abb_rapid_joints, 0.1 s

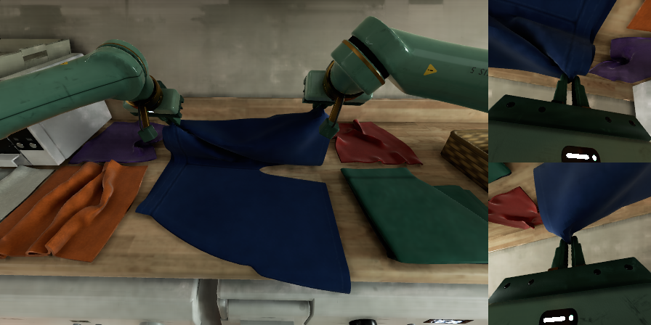R joints 113 39 -89 107 -156 99 45, 623 -177 1129, 77 -8 -64, 10 99 0, 8. L joints 104 40 -84 95 89 -86 -103, 655 189 1068, 63 -7 -77, 10 99 -1, 10. Torso joints 283. Base. Head 0 40. Camera 174 0 1327, 76 0 -64, 0 -100 0
T_ROB_R: MoveAbsJ [113.3,39.2,-88.6,107.3,-155.9,99.0,45.2], vmax, fine, tool0;
T_ROB_R: g_MoveTo 8.2;
T_ROB_L: MoveAbsJ [103.8,40.1,-83.6,94.8,88.9,-86.1,-103.2], vmax, fine, tool0;
T_ROB_L: g_MoveTo 10.5;
Set_torso [282.8];
Set_base [0.0,0.0,0.0];
Set_head [0.1,40.1];

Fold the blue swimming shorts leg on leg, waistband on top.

T_ROB_R: MoveAbsJ [111.6,39.1,-88.8,107.0,-156.8,98.2,45.7], vmax, fine, tool0;
T_ROB_R: g_MoveTo 4.8;
T_ROB_L: MoveAbsJ [102.2,39.9,-83.7,94.3,87.5,-85.0,-103.6], vmax, fine, tool0;
T_ROB_L: g_MoveTo 6.1;
Set_torso [292.7];
